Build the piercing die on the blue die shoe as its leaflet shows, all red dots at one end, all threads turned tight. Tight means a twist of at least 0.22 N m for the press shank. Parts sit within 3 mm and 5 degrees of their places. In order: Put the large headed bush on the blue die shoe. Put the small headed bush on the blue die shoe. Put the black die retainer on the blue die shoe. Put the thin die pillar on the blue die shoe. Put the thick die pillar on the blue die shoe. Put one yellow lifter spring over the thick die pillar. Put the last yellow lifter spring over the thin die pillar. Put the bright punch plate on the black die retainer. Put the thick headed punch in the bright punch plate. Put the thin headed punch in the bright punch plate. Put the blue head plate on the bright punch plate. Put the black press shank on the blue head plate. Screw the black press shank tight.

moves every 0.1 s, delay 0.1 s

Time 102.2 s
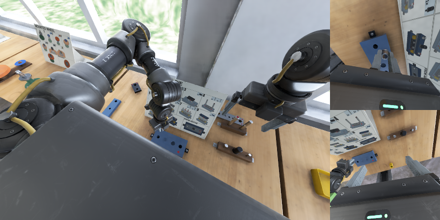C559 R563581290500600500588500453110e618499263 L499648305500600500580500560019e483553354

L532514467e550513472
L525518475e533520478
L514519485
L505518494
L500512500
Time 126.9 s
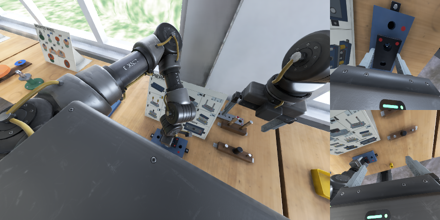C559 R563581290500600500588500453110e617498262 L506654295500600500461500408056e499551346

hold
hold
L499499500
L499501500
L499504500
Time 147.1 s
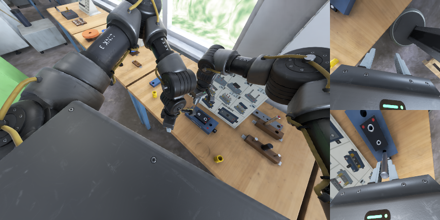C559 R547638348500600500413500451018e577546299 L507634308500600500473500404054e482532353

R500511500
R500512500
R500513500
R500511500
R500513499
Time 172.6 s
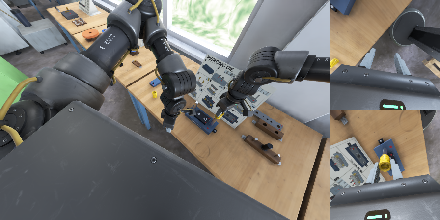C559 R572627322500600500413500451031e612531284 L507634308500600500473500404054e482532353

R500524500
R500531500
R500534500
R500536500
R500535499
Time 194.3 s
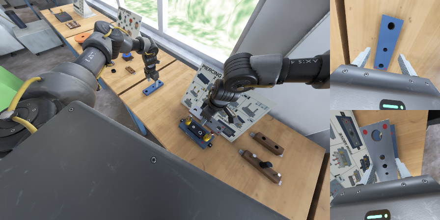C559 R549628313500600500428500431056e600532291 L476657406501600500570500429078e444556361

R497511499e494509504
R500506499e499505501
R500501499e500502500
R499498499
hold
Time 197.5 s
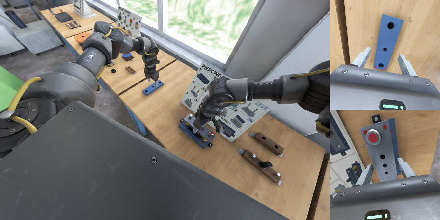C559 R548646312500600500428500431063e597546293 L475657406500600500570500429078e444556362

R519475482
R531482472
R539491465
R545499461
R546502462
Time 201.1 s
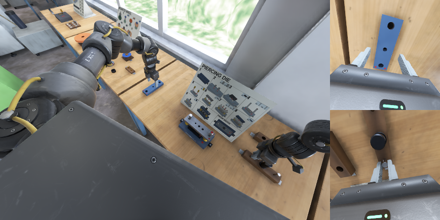C559 R619657276500600500429500430016e650552238 L475656406500600500570500429078e444556362

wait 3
R500493500
R499485500
R496473502
R491465503
R479461510
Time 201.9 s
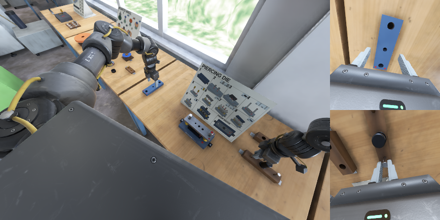C559 R618650276500600500429500430016e650547237 L475656406500600500570500429078e444556362

R466463517e487473530
R456467522
R452470525
R450473525
R449474525
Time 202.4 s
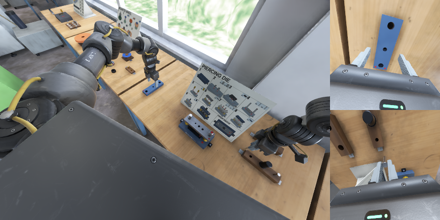C559 R600634285500600500429500430016e641536254 L475657406500600500570500429078e444556361

R450474524
R449474525e462479542
R449474525e459477539
R449475526
R450478525
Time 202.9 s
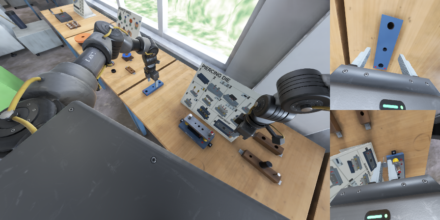C559 R576622297500600500428500430016e623526274 L475657406500600500570500429078e444556362

R451485524
R456499522
R462513519
R474527513
R485533507
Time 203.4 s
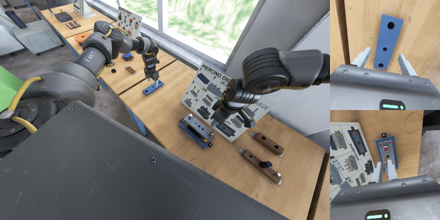C559 R555620307500600499429500430016e606528287 L476657406500600500570500429078e444556362

R495530502
R500522500e498513504
R501512500e498506502
R500507499
R499503500
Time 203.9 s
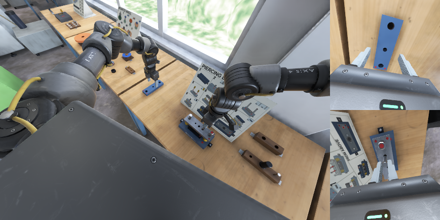C559 R553631308500600500429500430016e604535289 L475656406500600500570500429078e444556362

hold
hold
hold
R501500499
R500502499
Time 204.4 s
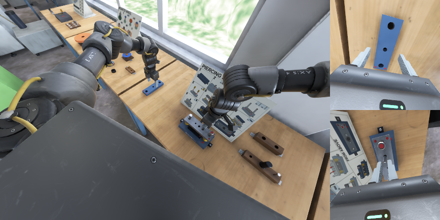C559 R553632308500600500429500430016e604535289 L475657406500600500570500429078e444556362

R500505499
R500509500
R500516500
R500522500
R500525499
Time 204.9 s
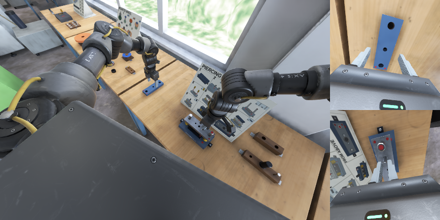C559 R553638308500600500429500430016e603540290 L475657406500600500570500429078e444556362

R500524499
R500517499
R500510500
hold
hold
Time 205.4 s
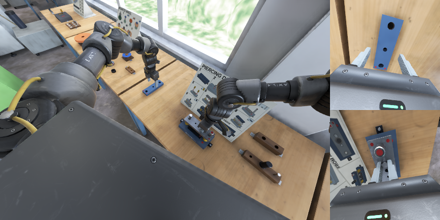C559 R553645308500600500429500430016e603546291 L475657406500600500570500429078e444556362

hold
R500500500500500500513
hold
hold
hold
hold
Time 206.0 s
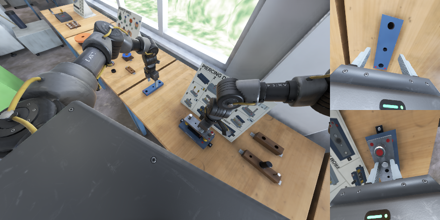C559 R553645308500600500429500430029e603546291 L475657406500600500570500429078e444556362

hold
R501491499
R502481499500500500505
R506465496
R513457491
R526460483
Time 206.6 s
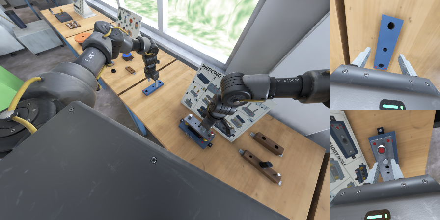C559 R555634306500600500429500430034e606537288 L475657406501600500570500429078e444556361

R539473476
R548488470e545486465
R552500467e545495462
R552507467
R552511467
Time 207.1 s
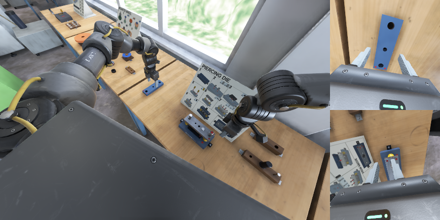C559 R576629294500600500429500430034e626532273 L475657406500600500570500429078e444556362

R551512467
R551512467
R552512467e536509446
R552511468e532509443
R552511467e528507441
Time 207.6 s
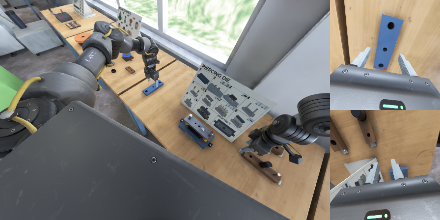C559 R601634278500600500429500430034e645537248 L475657406500600500570500429078e444556362

R551511467
R551511468
R551513468500501500500
R549513469
R547514470
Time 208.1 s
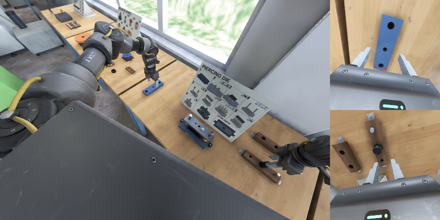C559 R625640264499600500428499430034e654542219 L475657406500600500570500429078e444556362

R542517473
R534520478e502516466
R522519485e500516481
R511514493e500510492
R504508499
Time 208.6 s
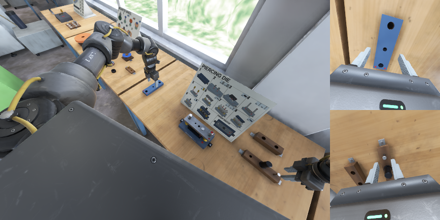C559 R639648255499600500428499430034e655548205 L475656406500600500570500429078e444556362

R501503500
hold
hold
hold
R499509500
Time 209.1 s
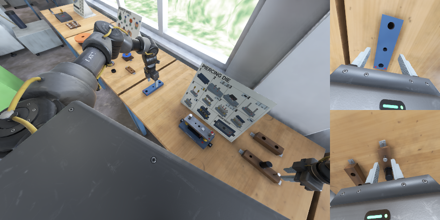C559 R640649254500600500428500430034e656548205 L475657406500600500570500429078e444556362

R499518500
R499523499
R500519500
R500511500
hold
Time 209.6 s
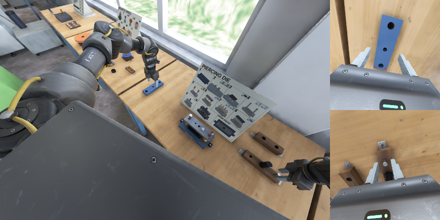C559 R639657254500600500428500430034e655552207 L475657406500600500570500429078e444556362

hold
R499499500500500500466
hold
R500500500
hold
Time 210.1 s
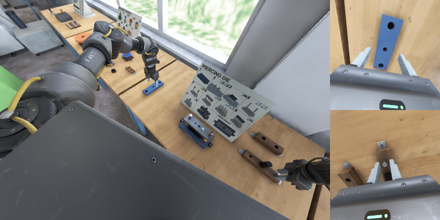C559 R639657254500600500428500430013e656552207 L475657406500600500570500429078e444556362

hold
hold
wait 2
R500493500
R500484500
R499471501
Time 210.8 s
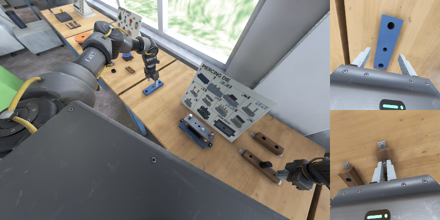C559 R639655254500600500428500430012e655551206 L475657406500600500570500429078e444556362

R497461502
R492453507
R484451515e499475511
R474459525e499475528
R466468534e496477545
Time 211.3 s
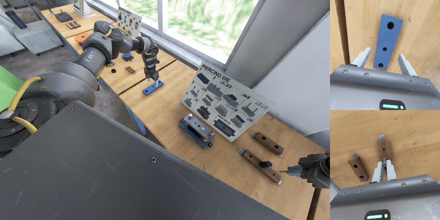C559 R634634259500600500428500431012e655542208 L475656406500600500570500429078e444556362

R459479540
R456488542
R454493542
R455495542
R454496541e478493561
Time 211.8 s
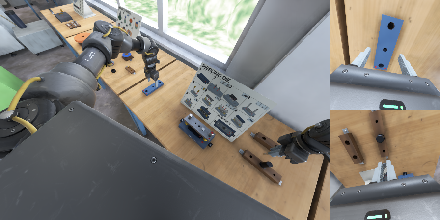C559 R614628278500600499428500430012e650536236 L475656406500600500570500429078e444556362

R452496540e474493560
R450495538e469492558
R449496536e465494555
R448496533e461486552
R446495531e457486550
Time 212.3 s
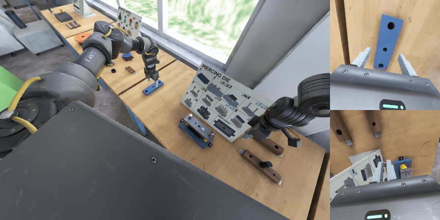C559 R590626296500600499428499431012e634532263 L475657406500600500570500429078e444556361

R446495528e456490545
R444496526e455497542
R444496525
R444496525
R446498524
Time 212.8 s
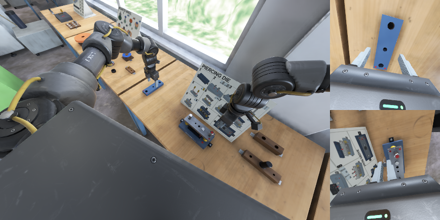C559 R564625308500600499428499430012e613530283 L475657406500600500570500429078e444556362

R449501522
R457507519
R465513515
R480517509
R492516504
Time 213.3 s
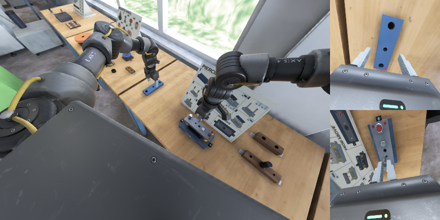C559 R545628317500600499428499430012e595534293 L476657406501600500570500429078e444556361

R499512500
R501507499
R500503499
R500501500
hold
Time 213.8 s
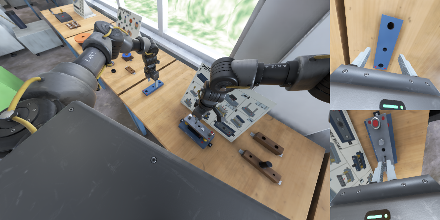C559 R544632317500600500428500430012e594537294 L475657406500600500570500429078e444556362

hold
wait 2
R500501499
R500502499
R500506499
R500509499
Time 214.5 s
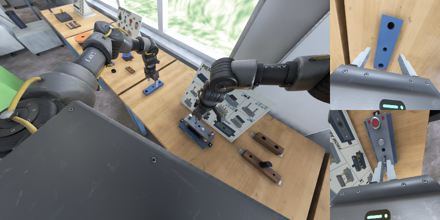C559 R544632317500600500428500430012e594537294 L475657406500600500570500429078e444556362

R500516499
R500521500
R500525500
R500525500
R500518499
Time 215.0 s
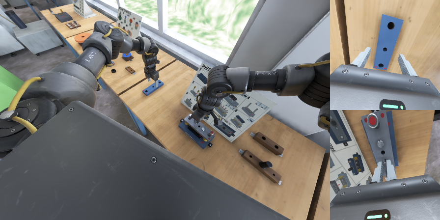C559 R544641317500600500428499430012e593545295 L475657406500600500570500429078e444556362

R500511499
hold
hold
hold
R500501499500500500513
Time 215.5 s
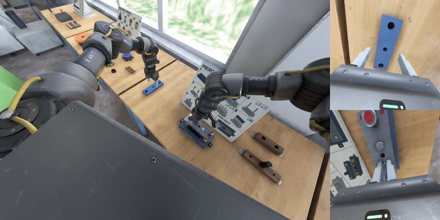C559 R544645317500600500428500430012e593547295 L475657406500600500570500429078e444556362

hold
hold
R501500500
hold
hold
hold
